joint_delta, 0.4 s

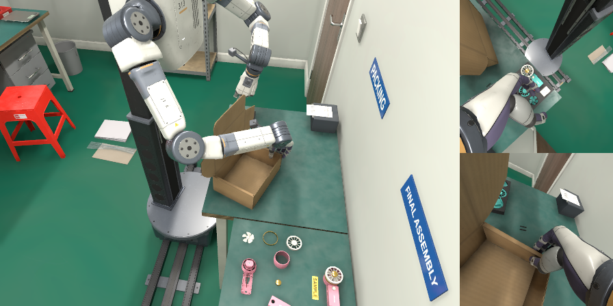R joints 33 20 -58 77 65 -61 -40, 460 -18 69, -15 -6 -99, 17 98 -9, 5, tips 15 36 124, 20 56 125, 4 56 125, -13 57 120, -28 53 109. L joints 34 45 -72 124 61 -101 -10, 245 200 182, -29 66 -69, 11 74 66, 48, tips 15 -15 124, 24 -78 126, 6 -77 125, -10 -40 66, -22 -39 59. Torso joints 895. Base. Camera 594 -854 965, -24 64 -73, 93 36 1

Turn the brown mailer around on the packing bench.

R494505512502483516542495t502522491i499487495m501493497r500500500l501498499 L500500500500500500500501t500500500i500500500m500500500r500500500l500500499 B500500500
